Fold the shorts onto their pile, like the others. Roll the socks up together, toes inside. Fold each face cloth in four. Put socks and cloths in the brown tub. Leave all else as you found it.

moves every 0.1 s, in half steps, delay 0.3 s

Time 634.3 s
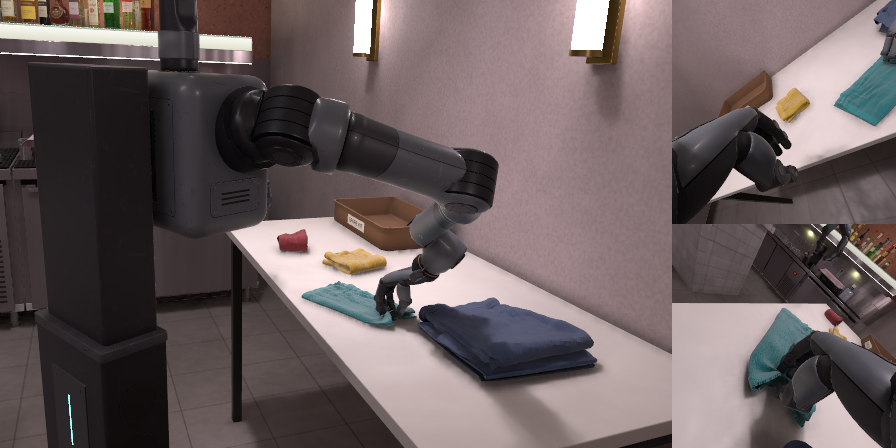C514 R536635577494600508430490571012t518539619i525565623m506569623r486568621e550539486 L449591637500600500417500444026t517474624i525432625m506432625r486432621e347556587

R503510496499500503500t500504500i500495500m500496500
R503510496501500502500t501508498i499493499m500495500r500498500
R502510495501500502500t501512496i499490498m500494499r500497500
R504510494502500504500t501513495i499490497m500493498r500496500
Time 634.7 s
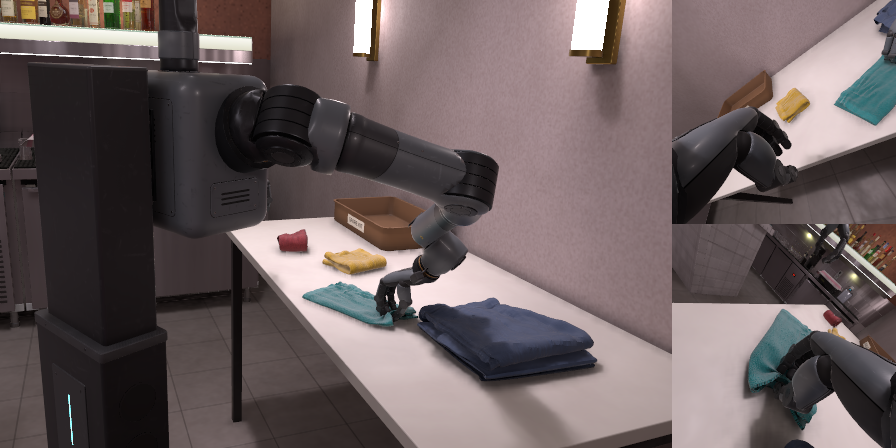C514 R536635577493599509431489571012t518537621i525564623m506566623r486564621e550540485 L449591637500600500417500444026t517474624i525432625m506432625r486432621e347556587

R504510496502500504500i499490497
R503510496502500504500t501512496i499490497m500494499r500497500
hold
Ri499489497r500498500
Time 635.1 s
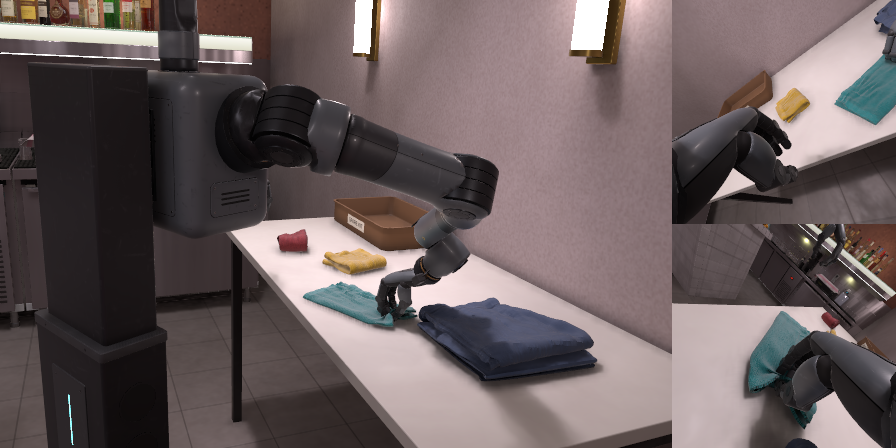C514 R536635577490599511431485571006t518540620i525562624m506563623r486561621e550541484 L449591637500600500417500444026t517474624i525432625m506432625r486432621e347556587

Rt502513495m500494498r500497500
Rt502514495i499488496m500493498
hold
hold
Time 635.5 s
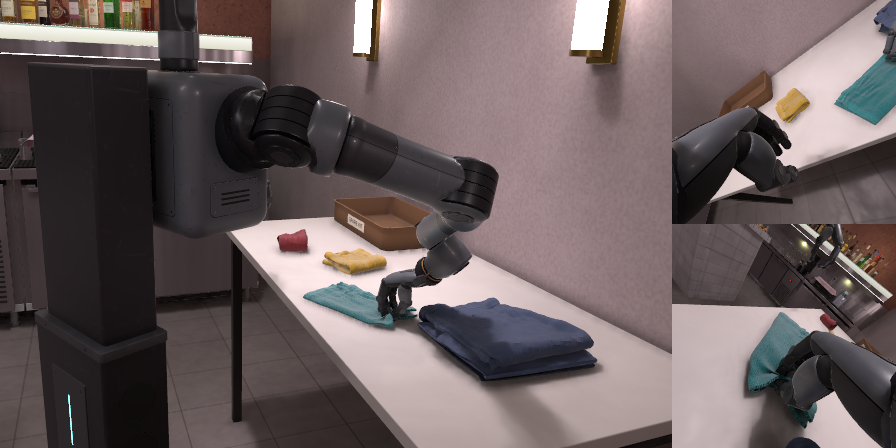C514 R536635577489599512431484570005t517540621i525561624m506562624r486559621e550542484 L449591637500600500417500444026t517474624i525432625m506432625r486432621e347556587

Ri499488496m500493498r500498499
hold
R503510496
Rt502515494
Rm500493498
Ri499487496
hold
Rr500498500
R502500499500500500500t502516494m500492498
R502496499m500492497
R499492498497502499500i499487495
R497484499t502517493m500492497r500499500
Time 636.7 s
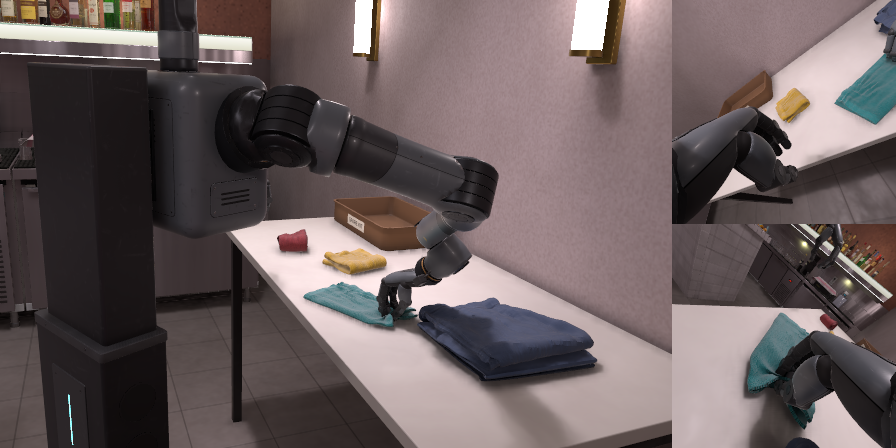C514 R536634577489599512431484570004t517540621i525560624m506561624r487556621e550542484 L449591637500600500417500444026t517474624i525432625m506432625r486432621e347556587

R496476502
R494470505496500497500r500499500
R491468509494500496500
R489468514496500496500r500499500
